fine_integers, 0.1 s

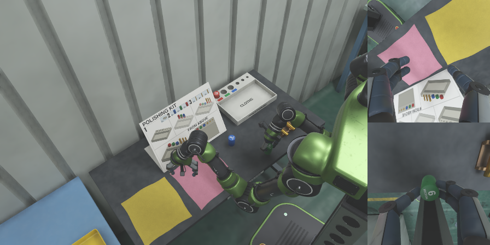R 334 -75 938, 2 -3 -100, -14 -99 3, 27, tips 0 -22 144, 12 22 146, -12 22 146. L 525 341 1062, 0 0 -100, 77 64 0, 76, tips 0 47 146, 12 -46 147, -12 -46 147. Base. Camera -19 817 2321, 45 -43 -78, -76 -65 -8
33364,-7507,93776,31057,-2225,418,2685,0,-2220,14402,1152,2178,14589,-1151,2171,14636,52482,34149,106161,-13353,-28423,-6,7569,0,4718,14564,1152,-4561,14660,-1151,-4561,14660,0,0,0

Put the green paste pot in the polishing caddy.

34292,-7861,96332,29483,250,2769,1186,0,-354,13678,1152,646,14114,-1151,523,14057,52462,34168,106162,-13356,-28430,-24,7600,0,4744,14564,1151,-4567,14678,-1152,-4567,14678,9,7,1
